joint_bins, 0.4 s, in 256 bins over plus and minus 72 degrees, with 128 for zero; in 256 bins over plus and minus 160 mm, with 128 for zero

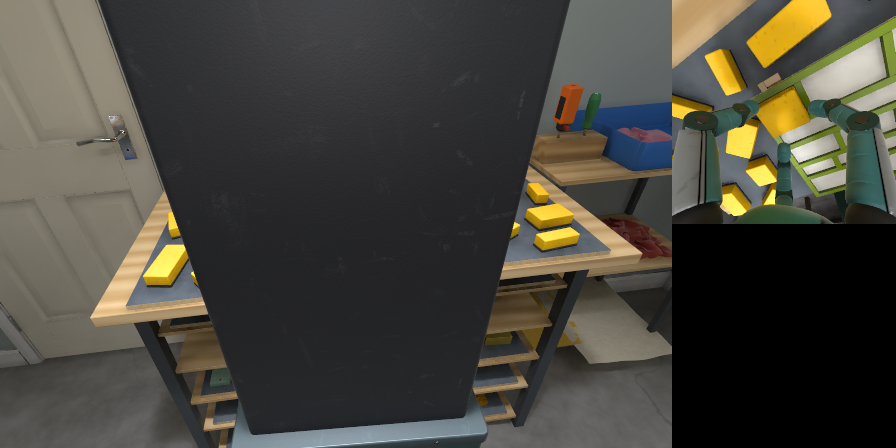R joints -9 10 102 16 -71 155, 504 96 984, 9 0 -100, -83 -56 -7, 67, tips 0 -42 153, 36 21 153, -36 21 152. Torso joints 836. Base. Camera -343 12 1404, 83 -1 -55, -5 -100 -5

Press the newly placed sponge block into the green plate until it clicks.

133 136 114 132 132 122 117 128 128 128 128 128 128 128 128 128 128 128 128 128
